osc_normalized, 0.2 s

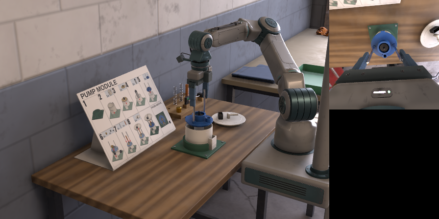R 407 97 200, 1 -1 -100, 2 -100 1, 89. Base. Camera -380 1515 808, 51 -77 -37, -83 -55 -1

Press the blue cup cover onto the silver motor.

[-0.001, -0.001, -0.032, 0.000, 0.000, 0.000, -0.43, 0.000, 0.000, 0.000]
